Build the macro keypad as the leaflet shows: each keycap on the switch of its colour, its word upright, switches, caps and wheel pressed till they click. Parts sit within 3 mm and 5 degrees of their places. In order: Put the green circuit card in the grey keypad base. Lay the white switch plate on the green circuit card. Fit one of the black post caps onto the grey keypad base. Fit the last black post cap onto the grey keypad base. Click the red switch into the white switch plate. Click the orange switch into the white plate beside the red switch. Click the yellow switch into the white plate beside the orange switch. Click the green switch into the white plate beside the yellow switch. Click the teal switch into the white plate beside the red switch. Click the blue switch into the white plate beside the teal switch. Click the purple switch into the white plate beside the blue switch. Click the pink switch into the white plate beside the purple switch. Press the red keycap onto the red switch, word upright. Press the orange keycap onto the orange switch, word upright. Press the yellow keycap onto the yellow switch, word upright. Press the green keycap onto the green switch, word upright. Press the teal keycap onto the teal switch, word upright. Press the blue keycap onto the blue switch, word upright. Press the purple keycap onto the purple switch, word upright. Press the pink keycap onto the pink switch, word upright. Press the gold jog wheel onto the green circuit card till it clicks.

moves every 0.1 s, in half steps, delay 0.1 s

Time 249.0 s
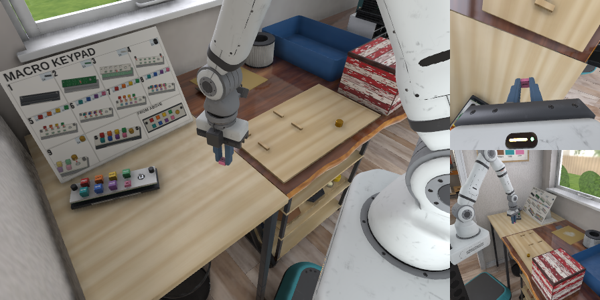C544 R488630372501600500591499459017e523490345

R398500486499464502500
R398500486499464502500
R399500484500462500500
R399498484502462501500
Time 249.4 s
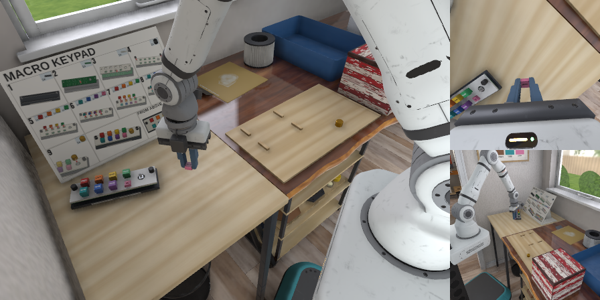C544 R466630369501600500599499485017e513496343

R398498486501464503500
R402500488499464502500
R411502488500466500500
R423502488500472500500
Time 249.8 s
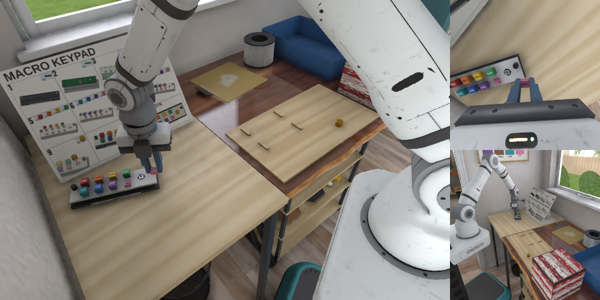C544 R446630366501600500599499512017e504504340

R436504488499478502500
R451508494499484502500
R470510497
R485510499
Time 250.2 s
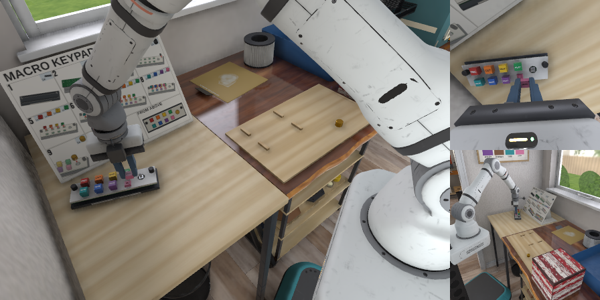C544 R433632364500600500596500526017e498510340

R496506498
R498502499
R500500500
hold
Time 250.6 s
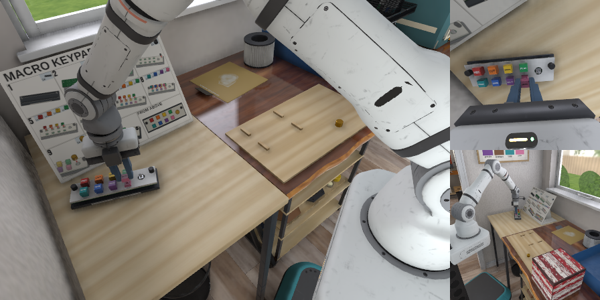C544 R432633363500600500596500526017e497511340

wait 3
R500506500
R500512500
R500514500
R500510500
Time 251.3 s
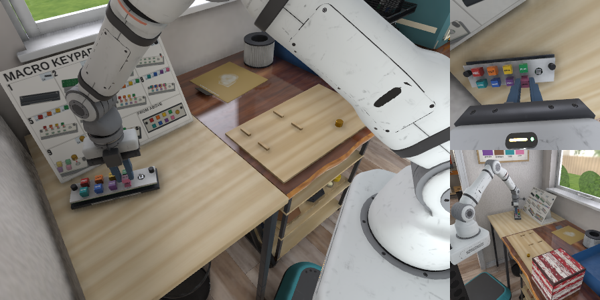C544 R432635364500600500596500526017e496512340

R500508500
R500508500
R500510500
R500512500
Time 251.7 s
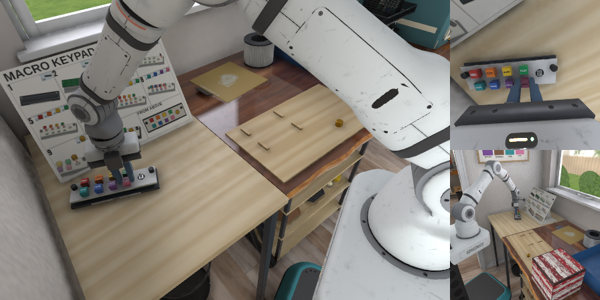C544 R432636364500600500596500526017e496513340

R500516500
R500520500
R502520501
hold
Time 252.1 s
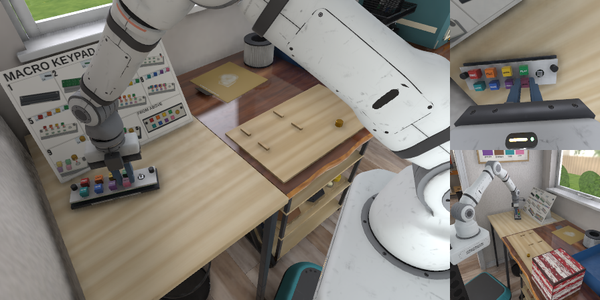C544 R432637364500600500596500526017e496514340

hold
R502508501
R502496501
R502494501
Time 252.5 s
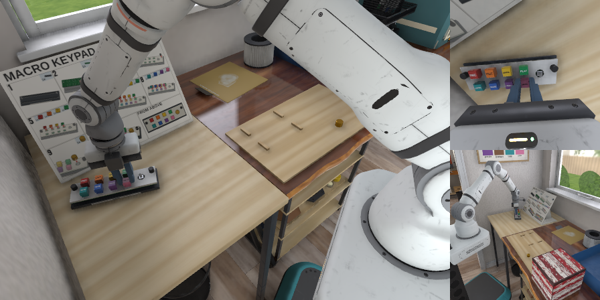C544 R432637364500600499596500526017e496513340

hold
hold
R500496500502500501510
R500496500502500501505
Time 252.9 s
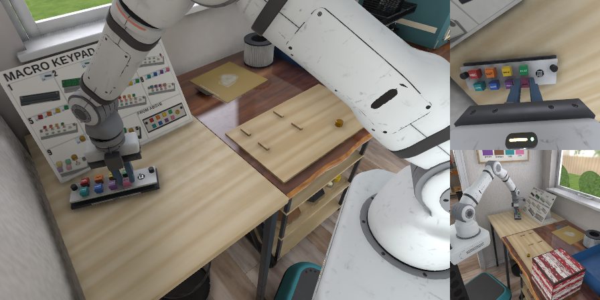C544 R432636364500600500596500526017e496513340

hold
hold
hold
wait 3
R503484499
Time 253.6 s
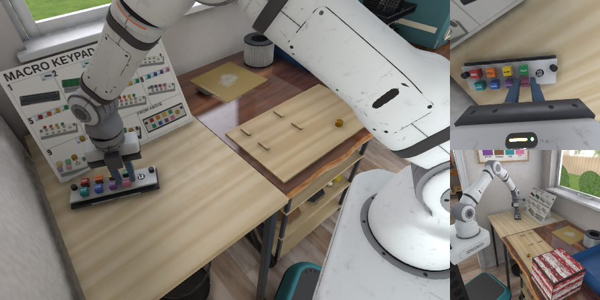C544 R432636364500600500596500526022e496513340

R510470503500500500510
R535468512500498500500
R565478524501496498500
R588490532501496498500
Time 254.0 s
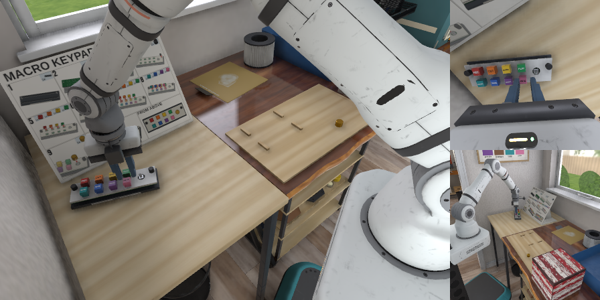C544 R437631365500600500596500527028e501506341

R599496536500496500500
R604500538500494500500
R603500540500494500500
R604500538501494498500
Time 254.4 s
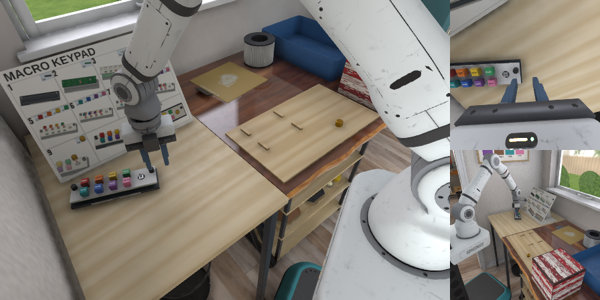C544 R457630373499600500595500531032e512498345

R604500538
R604500538501496498500
R604500538498494499500
R604500538498494499500
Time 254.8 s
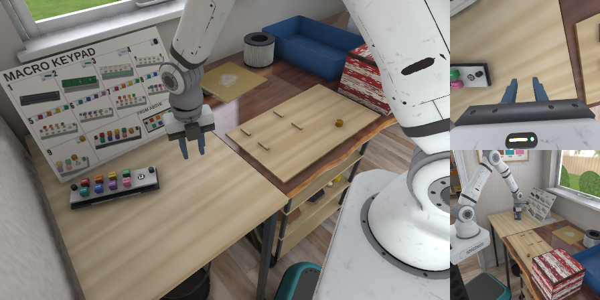C544 R479630381500600500594500534032e523493351

R603500540501494498500
R604500538
R604500538501496498500
R604500538501494498500
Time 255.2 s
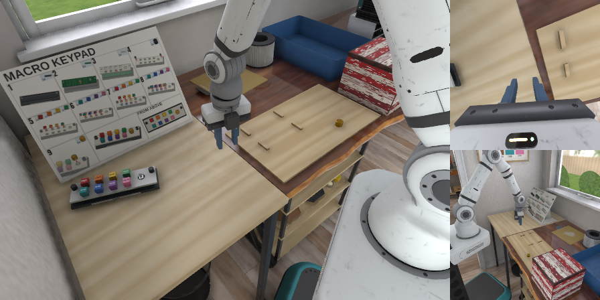C544 R501630389500600500593500538032e534489356

R603500540501494498500
R603500540501496498500
R604500538501496498500
R604500538501494498500
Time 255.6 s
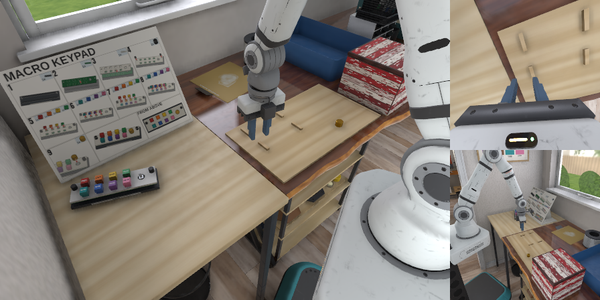C544 R522630397500600500591500541032e546488361

R604500538501494498500
R605500541501494498500
R605498541
R605498541501496498500
